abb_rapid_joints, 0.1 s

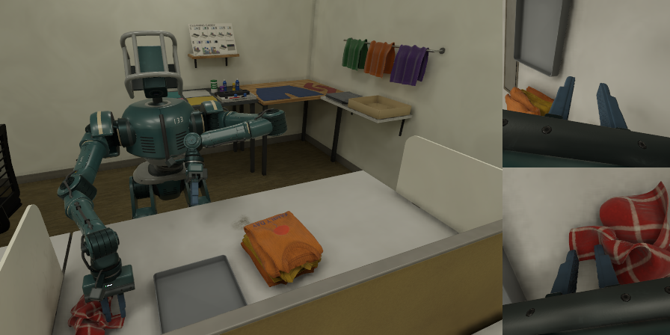R joints 75 15 -63 39 58 -86 17, 665 -212 15, 15 -4 -99, 6 -100 5, 23. L joints 104 33 -101 137 -123 80 17, 394 54 129, 60 -17 -78, -80 -2 -60, 32. Torso joints 259. Base. Camera 1276 -63 706, -83 31 -46, 35 94 0
T_ROB_R: MoveAbsJ [75.1,14.7,-62.7,38.9,57.8,-85.6,16.8], vmax, fine, tool0;
T_ROB_R: g_MoveTo 23.2;
T_ROB_L: MoveAbsJ [103.7,33.2,-100.6,137.0,-123.2,79.5,17.4], vmax, fine, tool0;
T_ROB_L: g_MoveTo 31.5;
Set_torso [259.1];
Set_base [0.0,0.0,0.0];

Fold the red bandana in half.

T_ROB_R: MoveAbsJ [74.8,14.6,-62.7,38.6,57.7,-85.1,16.5], vmax, fine, tool0;
T_ROB_R: g_MoveTo 18.2;
T_ROB_L: MoveAbsJ [103.7,33.2,-100.7,136.9,-123.2,79.5,17.3], vmax, fine, tool0;
Set_base [0.1,0.1,0.0];
